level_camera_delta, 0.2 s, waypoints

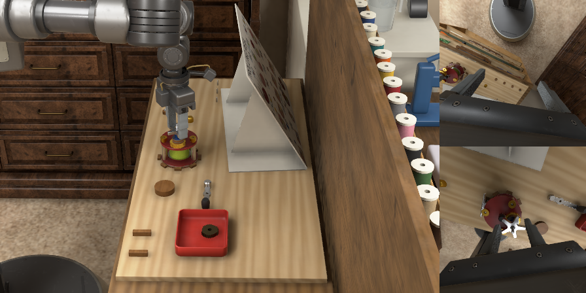R -110 930 1494, 0 100 0, 50 0 -87, 48. L -335 763 1767, 0 100 0, -22 0 98, 110. Base. Camera 1912, -1 55 83, 100 1 0

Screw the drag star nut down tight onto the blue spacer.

R500500500500563500492 L500500501 B500500500
